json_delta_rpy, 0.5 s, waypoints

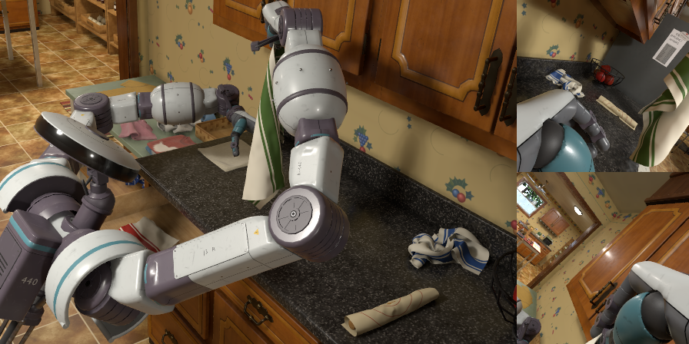R 654 -26 1526, 44 48 -76, 24 75 62, 0, tips 15 54 152, 30 60 154, 6 67 156. L 730 172 1110, -67 -58 -47, -64 77 -3, 37, tips 21 -29 153, 29 -86 155, 6 -87 154. Base. Camera -305 -1171 1957, 55 68 -47, 79 -60 6

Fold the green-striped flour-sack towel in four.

{"right": {"position": {"x": -7.5, "y": -3.6, "z": 5.7}, "rotation": {"roll": -2.2, "pitch": -2.5, "yaw": 14.2}, "thumb": {"thumb_x": 10.5, "thumb_y": 32.3, "thumb_z": -14.9}, "index": {"index_x": -1.9, "index_y": -21.0, "index_z": -10.4}, "middle": {"middle_x": 0.8, "middle_y": -13.6, "middle_z": -6.8}}, "left": {"position": {"x": 5.2, "y": -10.8, "z": 0.8}, "rotation": {"roll": 1.5, "pitch": -0.3, "yaw": -5.4}, "thumb": {"thumb_x": -0.3, "thumb_y": 0.0, "thumb_z": 0.5}, "index": {"index_x": 0.0, "index_y": 0.1, "index_z": 0.0}, "middle": {"middle_x": 0.0, "middle_y": 0.1, "middle_z": 0.0}}, "base": {"forward": 0.1, "left": -0.1, "turn_left": 0.0}}
